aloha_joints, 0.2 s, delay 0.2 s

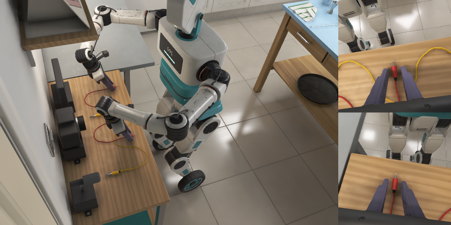R joints 85 39 -91 94 -71 98 64, 377 -171 898, -43 6 -90, 14 99 0, 32. L joints 92 29 -98 85 -73 97 46, 423 155 897, -35 6 -93, 16 99 0, 32. Torso joints 346. Base. Camera 740 909 2061, -36 -53 -77, -87 48 8
[1.601, 0.509, -1.716, 1.484, -1.268, 1.697, 0.809, 0.25, 1.490, 0.683, -1.585, 1.645, -1.232, 1.715, 1.122, 0.25, 0.346, 0.000, 0.000, 0.000]

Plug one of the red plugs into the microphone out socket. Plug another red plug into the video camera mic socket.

[1.600, 0.509, -1.716, 1.484, -1.268, 1.697, 0.809, 0.00, 1.490, 0.683, -1.585, 1.645, -1.233, 1.715, 1.122, 0.00, 0.346, 0.000, 0.000, 0.000]
